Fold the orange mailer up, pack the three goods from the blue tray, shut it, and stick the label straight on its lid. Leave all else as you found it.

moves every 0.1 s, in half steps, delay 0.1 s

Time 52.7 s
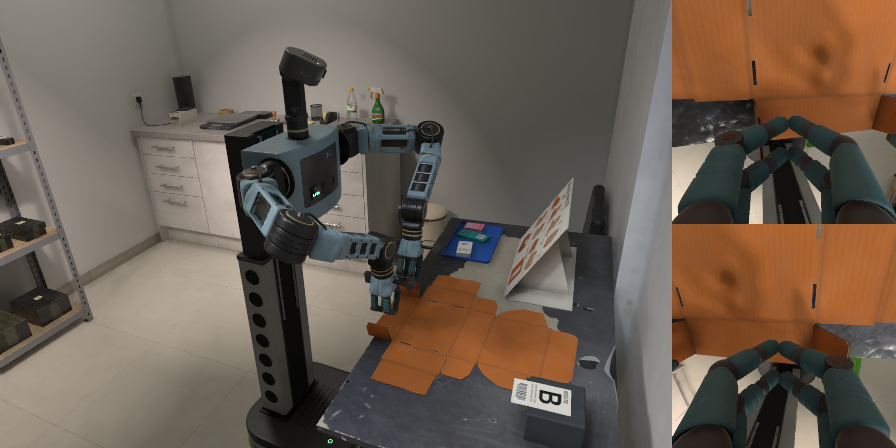C524 R525695536508598516453518414000t519488631i519504628m481503628r481488632e473607477 L542695568491598484453481414000t519511631i519495629m481496629r481512632e568606642

R522550551523500486500i500507503m500507503 L473550454476500511500i500494502
R515558532526500485500 L481560473475498513500
R506560514521500488500i500503501m500503501 L491560489478500510500
R501544503513500492500 L496544499486500506500
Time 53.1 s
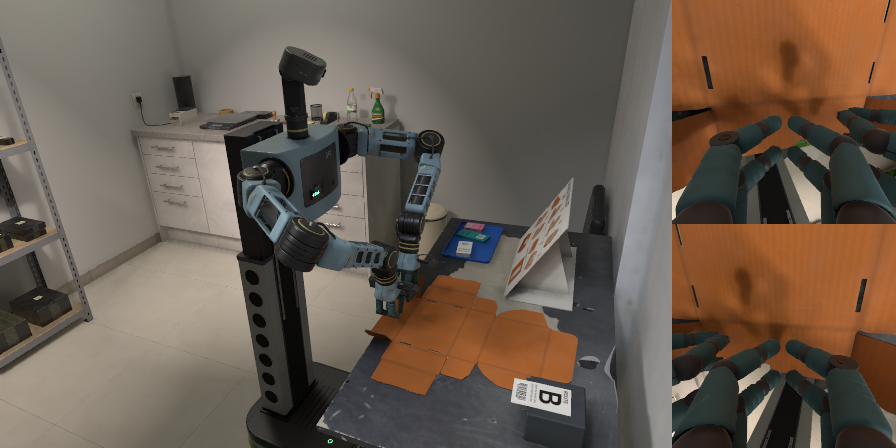C524 R528704543515595529455532417005t519489631i519510631m481510631r481488632e474614479 L538704562485595472455468417005t519511631i519490631m481490631r481511631e567613640

R498518499 L499516502491500503500
R496466499503500497500 L499466504
R497418497503500497500e477456480 L503418505
R497384491e468438475 L506386508497500501500
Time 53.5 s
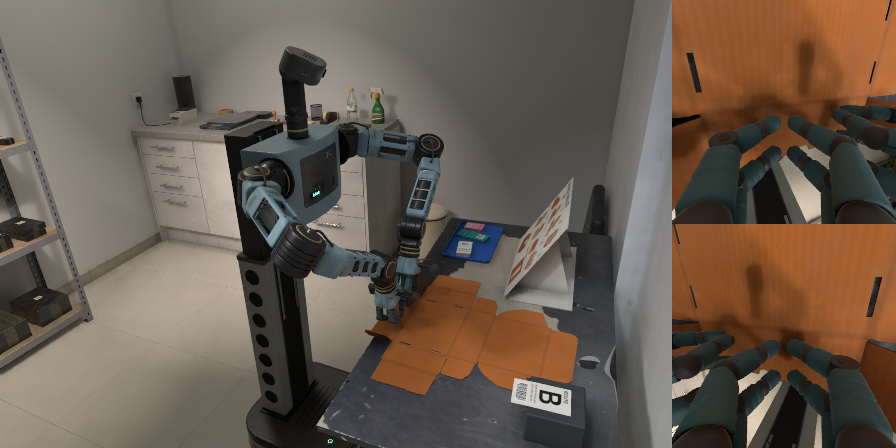C524 R528702543517593532456536418006t519489631i519511631m481511631r481489632e472613478 L538701562483593468456464418005t519511631i519489631m481490631r481511631e567613643

R500378479503500499500 L517380512497500501500
R507402450504500499500 L548402521495500503500
R517432417507500498500 L580432533494500505500
R528460391508500496500 L608458538494500505500
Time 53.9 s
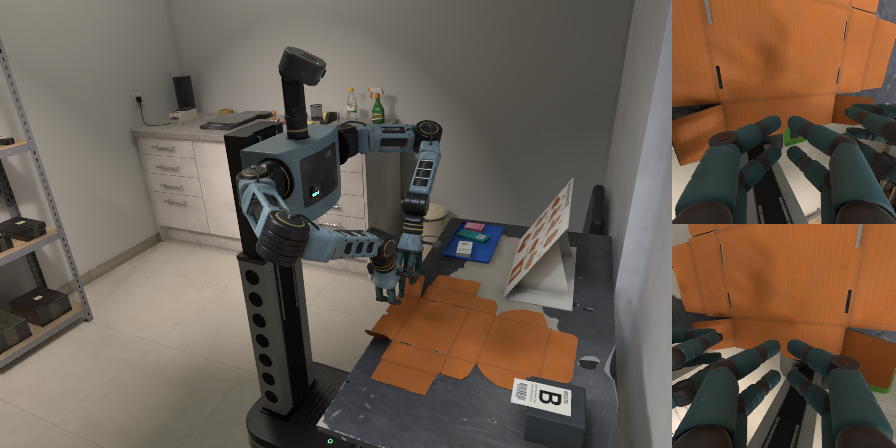C524 R529685536518592534456538419006t519489631i519511631m481511631r481489632e464605474 L545685565482592466456461419005t519511631i519489631m481490631r481511631e568604653

R536474379508500496500 L620476540494500505500e488494559
R543490377508500496500 L624490533492500504500e490504539
R550500380508500496500 L626502525492500504500e493512521
R557512384508500496500 L629512517491500503500e499518504
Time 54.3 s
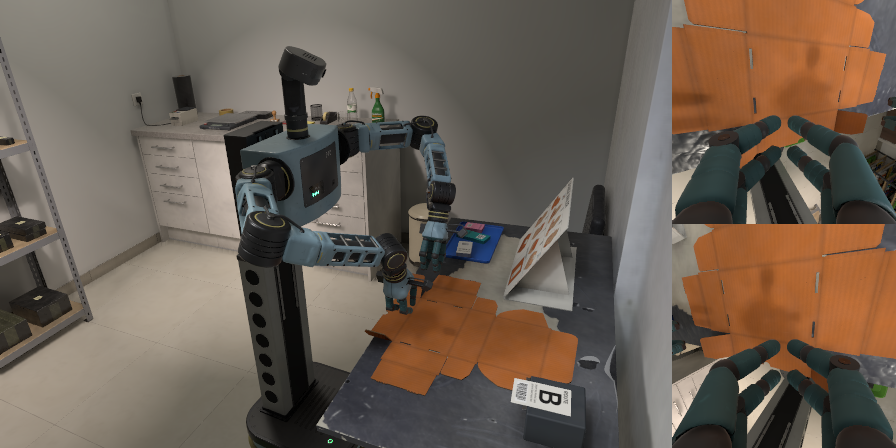C524 R536682516520590538457543421006t519489631i519511631m481511631r481489632e457605472 L565682570480590462457457420005t519511631i519489631m481490631r481511631e566604661

R562518388508500496500e529526509 L629518511491500503500e502530488
R566524389508500494500e542532513 L629522509491500503500e505534472
R566522391506500494500 L628522507491500503500
R566524391506500494500 L628526507492500504500
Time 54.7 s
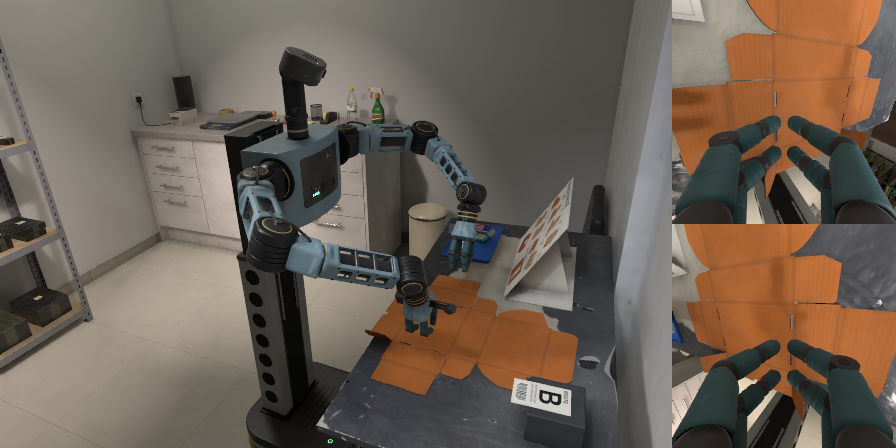C524 R546685498522588543458548423006t519489631i519511631m481511631r481489632e463609474 L586685571477588458459452423005t519511631i519489631m481490631r481511631e566609658

R562522396506500494500 L620524506493500502500
R544516426 L585516504
R525510462 L546510502496500499500
L512502502
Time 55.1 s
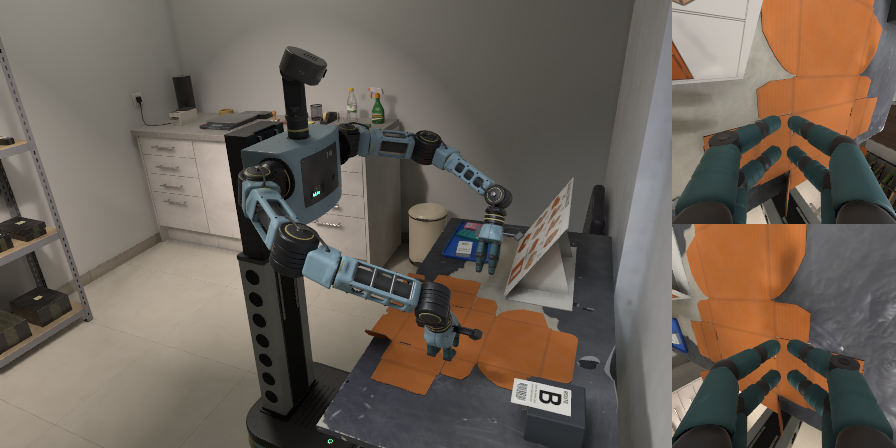C524 R555688484524585546460552425006t519489631i519511631m481511631r481489632e472614478 L602688572475586455459449424005t519511631i519489631m481490631r481511631e567614650

hold
hold
hold
R500534500 L498536499
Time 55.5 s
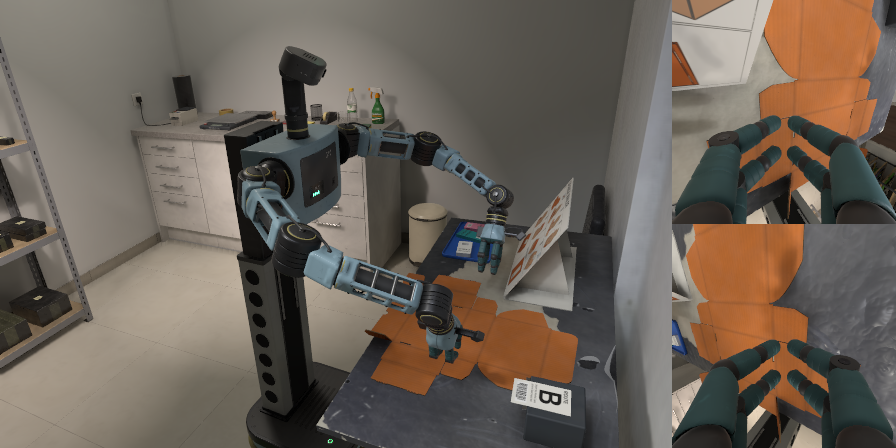C524 R555688484524586545460551424006t519489631i519511631m481511631r481489632e472614478 L603688572476586455459448425005t519511631i519489631m481490631r481511631e567614650

R500570500 L501570498
R500598500 L498598499
R500602500 L501602498
R499584502 L496584499
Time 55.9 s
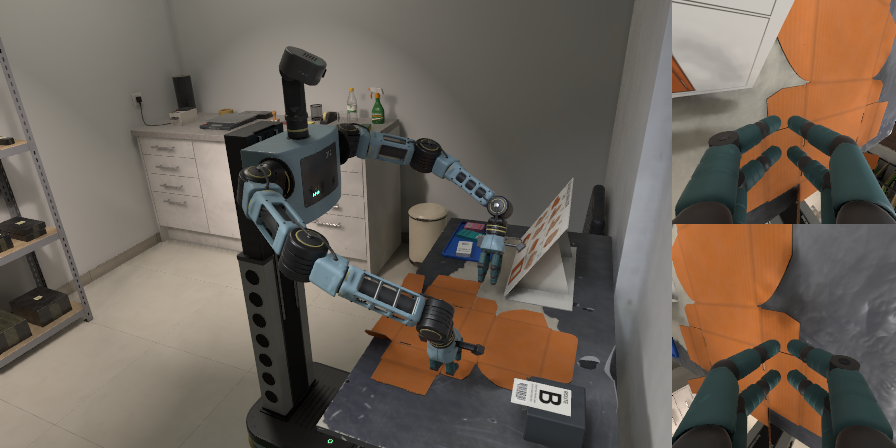C524 R556703483524586546460552425006t519489631i519511631m481511631r481489632e477622483 L603703571475586455459448425005t519511631i519489631m481490631r481511631e565622644

R501560504 L494560498
R498532506 L494532498
R498514506
R501502511 L494502492
